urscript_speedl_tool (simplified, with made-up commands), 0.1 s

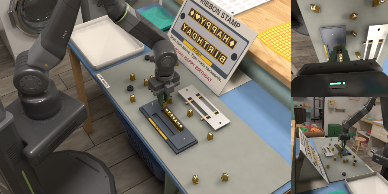R 59 986 926, 0 100 0, 85 0 53, 15. Base. Camera 1072, -1 72 69, 100 1 0

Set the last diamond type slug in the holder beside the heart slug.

speedl(in_tool([-0.003, 0.000, 0.040, 0.00, 0.00, 0.00]), a=5)
rq_move(255)
set_base([0.000, 0.000, 0.00])
